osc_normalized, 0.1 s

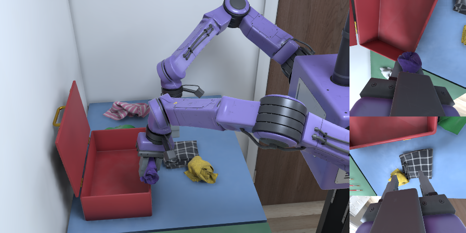R 500 -160 131, -1 17 -99, 3 -98 -17, 56. L 591 47 140, 26 4 -97, -96 -15 -26, 26. Base. Camera 560 856 890, -5 -82 -57, -100 7 -2

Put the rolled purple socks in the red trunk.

[0.000, 0.000, 0.000, 0.000, 0.000, 0.000, -0.19, 0.076, -0.006, 0.001, 0.001, -0.024, -0.037, 0.46, 0.000, 0.000, 0.000]
